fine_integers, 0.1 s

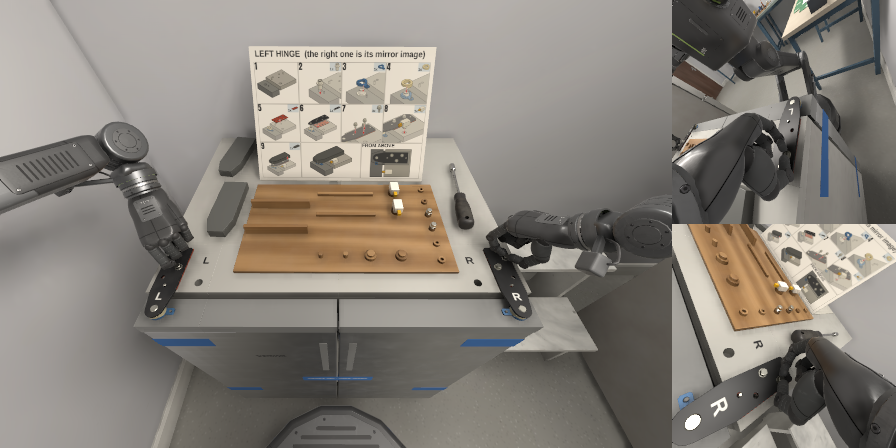R 438 -342 7, 3 2 -100, 82 58 4, 0, tips 17 35 106, 22 55 108, 7 45 63, -10 43 56, -22 42 51. L 435 328 6, -3 -3 -100, 84 54 -4, 0, tips 17 -36 106, 20 -56 108, 7 -45 63, -10 -42 56, -22 -42 51. Base. Head 0 43. Camera 129 -1 467, 65 0 -76, 0 -100 0
43847,-34238,659,14365,27779,510,0,1726,3500,10626,2220,5452,10798,663,4524,6274,-1024,4250,5586,-2192,4187,5084,43477,32791,560,-14946,-27460,644,0,1704,-3629,10561,2007,-5635,10801,672,-4489,6264,-1045,-4220,5605,-2201,-4204,5099,0,0,0,14,7514

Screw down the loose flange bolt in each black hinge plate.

43560,-34260,425,18514,25162,474,0,2026,4400,10126,2088,4500,10262,668,4447,6337,-1036,4275,5555,-2152,4187,5083,43236,33036,494,-18936,-24634,539,0,1860,-4297,10206,2068,-4766,10308,673,-4497,6266,-1064,-4238,5573,-2161,-4209,5108,-7,4,0,8,7507
